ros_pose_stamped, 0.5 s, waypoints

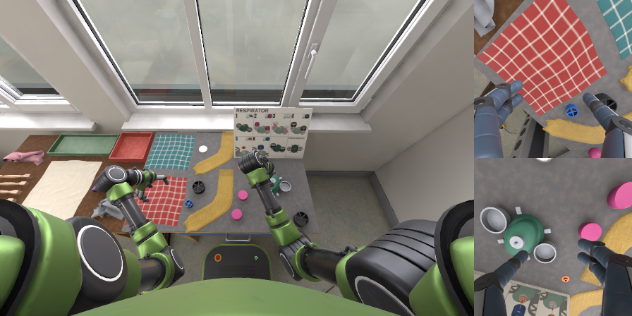R 456 -116 874, 0 0 -100, -41 91 0, 76, tips 0 -47 146, 12 46 147, -12 46 146. L 401 381 885, 0 0 -100, 71 -71 0, 93, tips 0 56 145, 12 -54 146, -12 -54 146. Base. Head 0 57. Camera 102 1 1633, 54 0 -84, 0 -100 0
right_pose: {position: {x: 0.4556, y: -0.1159, z: 0.8735}, orientation: {x: -0.211, y: 0.977, z: -0.001, w: 0.000}}
right_gripper: {position: 0.0762}
right_thumb: {thumb_x: 0.0000, thumb_y: -0.0475, thumb_z: 0.1456}
right_index: {index_x: 0.0115, index_y: 0.0462, index_z: 0.1469}
right_middle: {middle_x: -0.0115, middle_y: 0.0456, middle_z: 0.1465}
left_pose: {position: {x: 0.4015, y: 0.3811, z: 0.8846}, orientation: {x: -0.924, y: -0.383, z: 0.000, w: 0.002}}
left_gripper: {position: 0.0925}
left_thumb: {thumb_x: 0.0000, thumb_y: 0.0555, thumb_z: 0.1452}
left_index: {index_x: 0.0115, index_y: -0.0541, index_z: 0.1465}
left_middle: {middle_x: -0.0115, middle_y: -0.0541, middle_z: 0.1465}
base: {forward: 0.0000, left: 0.0000, turn_left: 0.000}
head: {pan: 0.002, tilt: 0.999}

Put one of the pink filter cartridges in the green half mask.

right_pose: {position: {x: 0.4234, y: -0.0354, z: 0.8403}, orientation: {x: -0.509, y: 0.861, z: 0.002, w: -0.002}}
right_gripper: {position: 0.0770}
right_thumb: {thumb_x: 0.0000, thumb_y: -0.0479, thumb_z: 0.1453}
left_pose: {position: {x: 0.4016, y: 0.3811, z: 0.8846}, orientation: {x: -0.924, y: -0.383, z: 0.000, w: 0.002}}
left_gripper: {position: 0.0930}
left_thumb: {thumb_x: 0.0000, thumb_y: 0.0558, thumb_z: 0.1452}
left_index: {index_x: 0.0115, index_y: -0.0546, index_z: 0.1461}
left_middle: {middle_x: -0.0115, middle_y: -0.0546, middle_z: 0.1461}
base: {forward: 0.0002, left: 0.0000, turn_left: 0.000}
